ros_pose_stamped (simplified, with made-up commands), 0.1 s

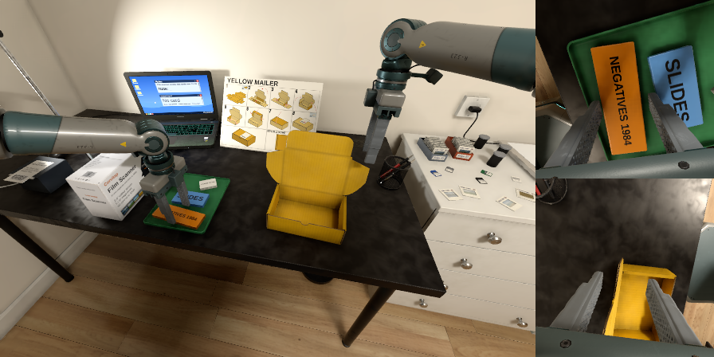R 693 -141 220, -12 1 -99, -99 6 12, 60. L 543 389 29, 0 0 -100, 99 -11 0, 65. Base. Head 12 40. Camera 139 19 559, 75 16 -65, 21 -98 0
right_pose: {position: {x: 0.6934, y: -0.1408, z: 0.2198}, orientation: {x: 0.685, y: -0.726, z: -0.045, w: 0.042}}
right_gripper: {position: 0.0603}
left_pose: {position: {x: 0.5433, y: 0.3888, z: 0.0288}, orientation: {x: -0.744, y: -0.668, z: 0.000, w: 0.001}}
left_gripper: {position: 0.0648}
base: {forward: 0.0000, left: 0.0000, turn_left: 0.000}
head: {pan: 0.210, tilt: 0.697}

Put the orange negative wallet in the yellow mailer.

right_pose: {position: {x: 0.6936, y: -0.1408, z: 0.2199}, orientation: {x: 0.685, y: -0.726, z: -0.045, w: 0.042}}
left_pose: {position: {x: 0.5443, y: 0.3886, z: 0.0254}, orientation: {x: -0.744, y: -0.668, z: -0.001, w: 0.000}}
base: {forward: 0.0001, left: 0.0000, turn_left: 0.000}
head: {pan: 0.208, tilt: 0.697}
